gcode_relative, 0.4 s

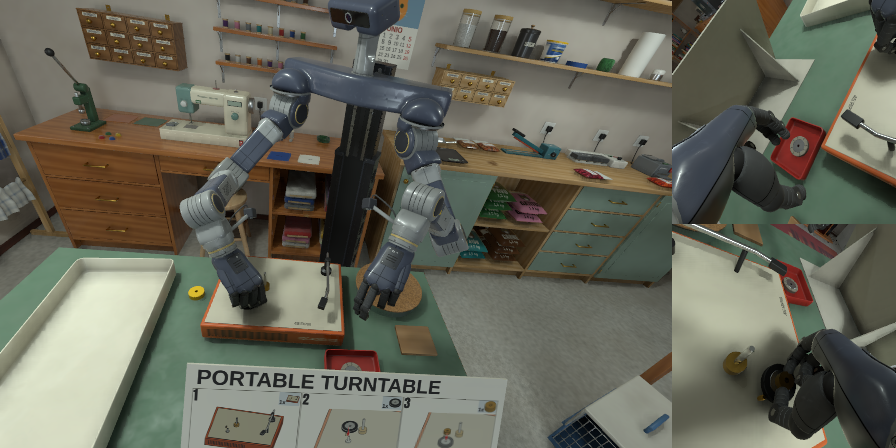R 597 -31 62, 1 -1 -100, 26 97 -1, 7, tips 17 31 105, 18 63 107, 7 44 72, -9 40 64, -21 39 58. L 541 239 151, 0 0 -100, -98 20 0, 60, tips 15 -9 124, 24 -84 125, 6 -85 125, -10 -40 66, -22 -39 60. Base. Camera 1001 256 634, -80 -21 -56, -35 93 14

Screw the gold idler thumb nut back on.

T1 G91 G1 X-1.0 Y-1.7 Z1.0 A0.5 B0.2 C-45.2 S0.0
T1 M100 (thumb) 0.4 2.6 -1.2
T1 M100 (index) -0.3 -2.5 -0.9
T1 M100 (middle) 0.0 0.1 -2.7
T1 M100 (ring) 0.1 -0.1 -3.8
T1 M100 (little) 0.8 1.1 -2.3
T2 G91 G1 X-0.3 Y-0.3 Z0.2 A0.0 B0.0 C0.0 S60.6
